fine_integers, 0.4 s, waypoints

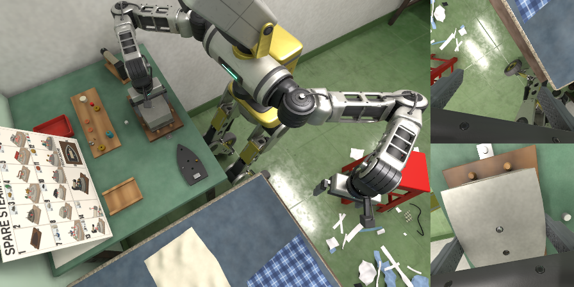R 338 -183 75, 0 0 -100, 99 -13 0, 104. L 90 479 147, 0 0 -100, 57 -82 0, 110. Base. Camera 463 395 863, -25 -35 -90, -79 61 -1
33816,-18311,7508,23657,20669,-22,10418,8964,47901,14666,29953,9437,-33,11000,0,0,0

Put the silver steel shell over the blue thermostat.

33836,-18318,6602,23649,20660,-20,9384,8960,47905,14664,29953,9437,-32,11000,-2,1,-1
